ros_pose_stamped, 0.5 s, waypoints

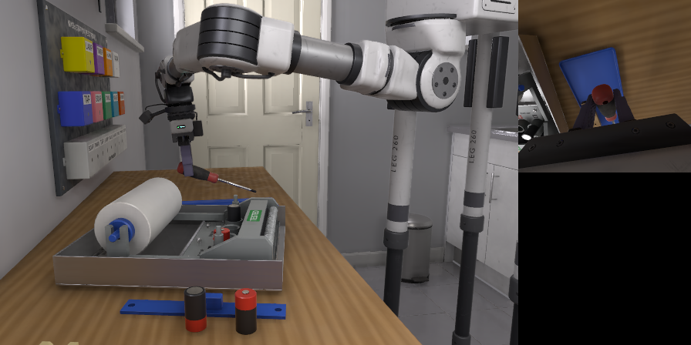R 553 -398 98, -9 3 -100, -35 -94 0, 32. Base. Camera 861 564 278, -45 -87 -19, -89 46 -1
pose: {position: {x: 0.5528, y: -0.3978, z: 0.0981}, orientation: {x: -0.983, y: 0.176, z: 0.047, w: 0.007}}
gripper: {position: 0.0317}
base: {forward: 0.0000, left: 0.0000, turn_left: 0.000}

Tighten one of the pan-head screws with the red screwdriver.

pose: {position: {x: 0.5499, y: -0.3970, z: 0.1753}, orientation: {x: -0.970, y: 0.194, z: -0.146, w: -0.031}}
gripper: {position: 0.0248}
base: {forward: 0.0001, left: 0.0000, turn_left: 0.000}
